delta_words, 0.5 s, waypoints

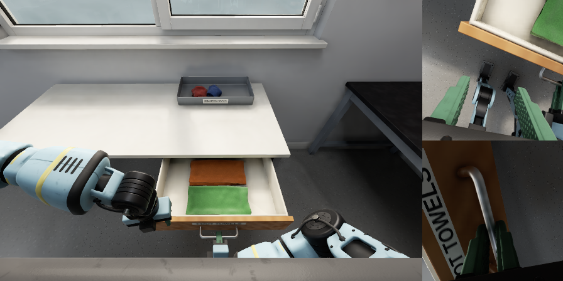R 29 713 154, 0 59 81, 0 81 -59, 10. L -164 548 156, -1 100 -1, 99 1 17, 55. Base. Head 0 48. Camera 1378, 0 74 67, 100 0 0

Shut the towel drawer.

R left 2 down 1 away 202 tipaway 1 close 10 L down 1 tipaway 0 B500500500 E500500
